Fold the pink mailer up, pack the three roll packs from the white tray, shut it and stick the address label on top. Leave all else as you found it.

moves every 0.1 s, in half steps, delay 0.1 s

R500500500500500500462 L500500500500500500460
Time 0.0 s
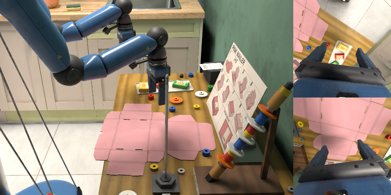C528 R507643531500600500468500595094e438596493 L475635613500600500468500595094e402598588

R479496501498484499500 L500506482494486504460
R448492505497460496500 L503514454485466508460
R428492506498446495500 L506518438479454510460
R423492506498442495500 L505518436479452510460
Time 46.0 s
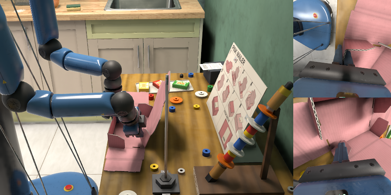C528 R491672514521585548506450586000e399614485 L465681551500600501600500492007e397615593

R459490502496500500500
R425476503491496500500
R436462502488484496500
R468454497488472492540
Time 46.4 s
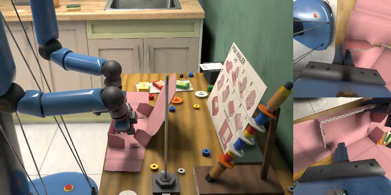C528 R480667515520588544501455589000e388615485 L465681551501600501600499492007e397615593

R488458492487468491540
R494466490487466491540
R498476490487458489540
R498486490487448489540
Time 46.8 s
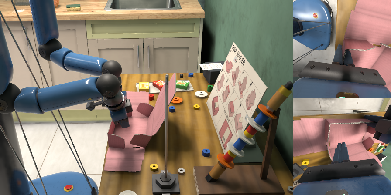C528 R477660513516590540473465590015e389615485 L465681551501600501600499492007e397615593

R498492490485444490540
R501494489485444490540
R499496488485444490540
R500496487485444490500
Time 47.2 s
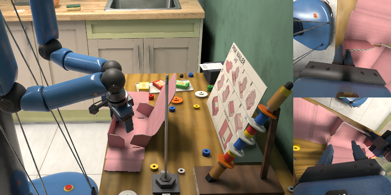C528 R477658510507594535436478573072e394615485 L465681551501600501600499492007e397615593

R501498485485444490500
R503498486486444488500
R503498486486446488500
R501498485485446490500
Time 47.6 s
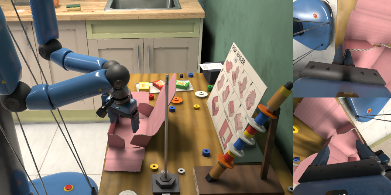C528 R477658507503597526409491542083e397614486 L465681551501600501600500492007e397615593

R503498486485444490500
R504498487487448491500
R504500493492468494500
hold
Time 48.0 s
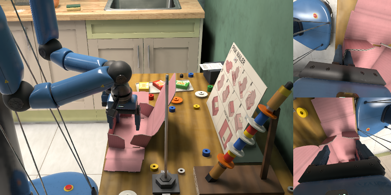C528 R478657504501598518400500508083e399614486 L465681551501600501600500492007e397615593

hold
R501500498
R503504499499500497504
R515524501499500488500
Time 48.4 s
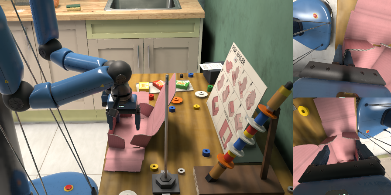C528 R478658504502598517400501508083e398614486 L465681551501600501600500492007e397615593

R528542503498498481500
R522540500498498486500
R509530500500500496491
R498518504
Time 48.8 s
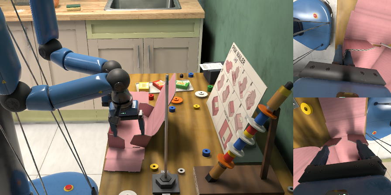C528 R482665504511598517401510507088e396614486 L465681551500600501600500492007e397615593

R493512505501500503482
R489514508500500504500
R487516509501500507500
hold
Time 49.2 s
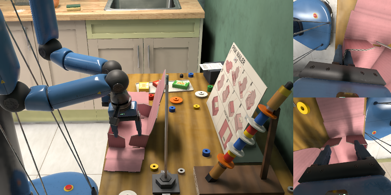C528 R480665506510598517401509507069e395614486 L465681551500600501600500492007e398615592

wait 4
L500504500
L500502500499500502517
hold
hold
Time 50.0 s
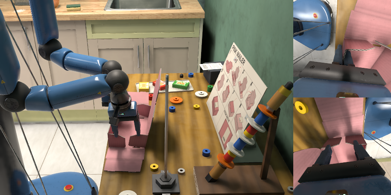C528 R480665506509598517401508507069e395614486 L465681551500600501600500492007e397615593

L504502500
L504494500
L504454502
L503414504498498499476
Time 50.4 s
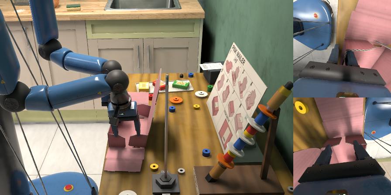C528 R480665506509598517401508507069e395614486 L465679552500600500600500492024e397615593

L504404513497494501500
L508416524495488502500
L514446538485472504500
L520476555478456505500
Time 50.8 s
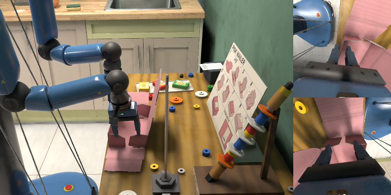C528 R480665506509598517401508507069e395614486 L466660555500600496600500499017e396615593

L523488565475450505500
L525490566473448505500
L525490566474448503500
L525490566476448504500
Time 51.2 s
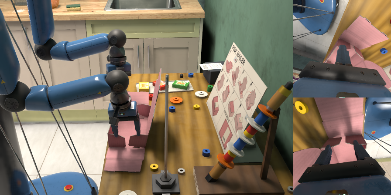C528 R480665506509598517401508507069e395614486 L471657569502597476593507536000e391615593

L526492560475450505500
L525498553474450507500
L525504548475452514500
L526510546476454522500
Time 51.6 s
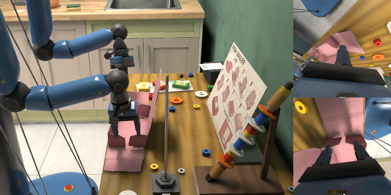C528 R480665506510598517401508507069e395614486 L475655582510591459572521566000e393615591

L527514545476454526500
L526516542476454526500
L524516537474456525500
L524518532474456525500
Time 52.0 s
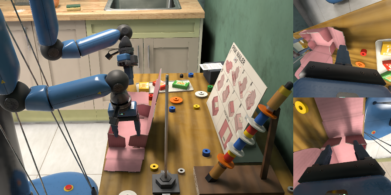C528 R480665506509598517401508507069e395614486 L481658592511583446540546579000e402615594

L522520529475458523500
L519528521476462522500
L513554497472478515500
L505572471472492506500
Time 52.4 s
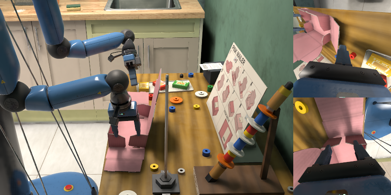C528 R480665506510598517401508507069e395614486 L485664597515573433507566574000e407614598

L499556444483498503500
L495528428
L495510451
L500502482501500498500
